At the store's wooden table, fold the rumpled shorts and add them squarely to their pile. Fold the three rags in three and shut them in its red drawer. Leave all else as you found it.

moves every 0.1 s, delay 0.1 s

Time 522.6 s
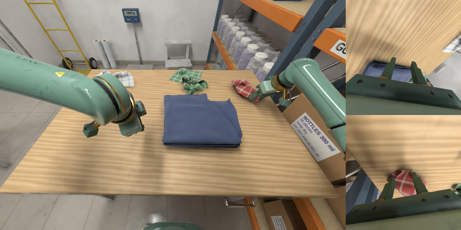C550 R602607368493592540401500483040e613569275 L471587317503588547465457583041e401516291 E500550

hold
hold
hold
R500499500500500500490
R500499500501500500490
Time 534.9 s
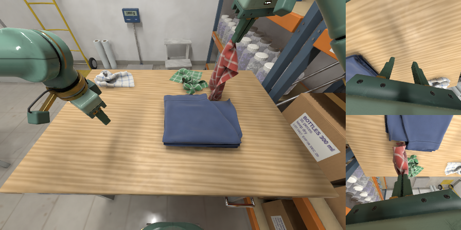C550 R549539361491594533404500472003e592529298 L442579313501598518416491554047e378515270 E500550

R474471482500497501500 L478499497500489499500
R474472483500497501500 L478499497500489498500
R477474484500497500500 L479500497500490498500
R486483490 L487500498500494499500
R496494496
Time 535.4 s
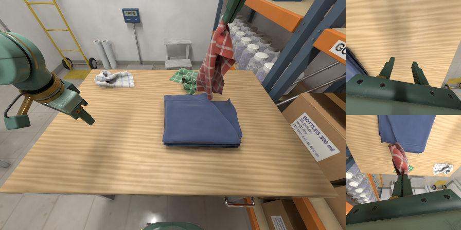C550 R535523352489594533406500467003e586515297 L430580312501598517407495536047e371519260 E500550

hold
L501499500500500501500
hold
hold
hold
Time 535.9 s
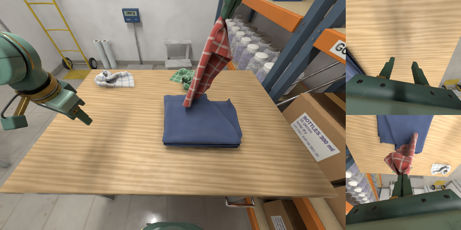C550 R534522351489594532406500466003e586513297 L429579312500598517406494534047e371519260 E500550

hold
hold
hold
hold
hold
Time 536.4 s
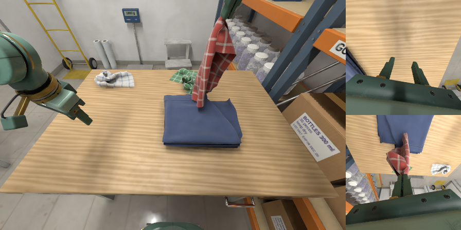C550 R534522351489594532406500466003e586513297 L429579312500598517406494534047e371519260 E500550

hold
hold
hold
hold
hold
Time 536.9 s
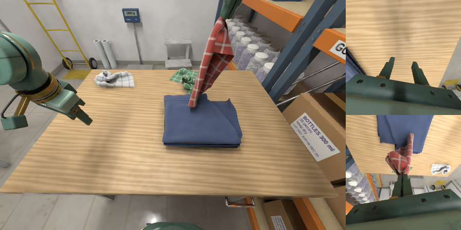C550 R534522351489594532406500466003e586513297 L429579312500598517406494534047e371519260 E500550

hold
hold
hold
hold
hold
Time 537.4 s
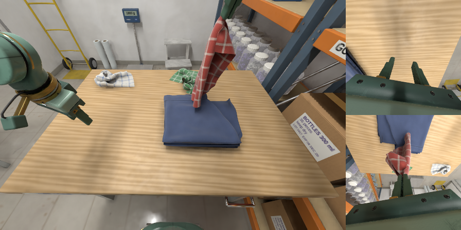C550 R534522351489594532406500466003e586513297 L429579312500598517406494534047e371519260 E500550

hold
hold
hold
hold
hold
